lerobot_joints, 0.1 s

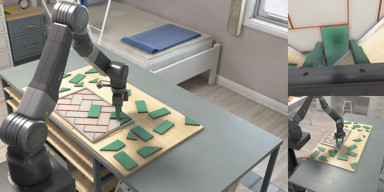R joints -19 49 87 0 45 -116, 560 103 43, 0 0 -100, 71 70 0, 55. Torso joints 457. Base. Camera -306 -950 970, 60 61 -52, 73 -68 3
{"j1.pos": -18.9, "j2.pos": 48.6, "j3.pos": 87.1, "j4.pos": 0.1, "j5.pos": 44.5, "j6.pos": -115.8, "grip.pos": 50, "t1.pos": 456.9, "forward.pos": 0.0, "left.pos": 0.0, "turn_left.pos": 0.0}

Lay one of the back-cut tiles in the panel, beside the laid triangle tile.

{"j1.pos": -18.5, "j2.pos": 46.8, "j3.pos": 86.8, "j4.pos": 0.0, "j5.pos": 46.1, "j6.pos": -115.6, "grip.pos": 56, "t1.pos": 456.9, "forward.pos": 0.0, "left.pos": 0.0, "turn_left.pos": 0.0}
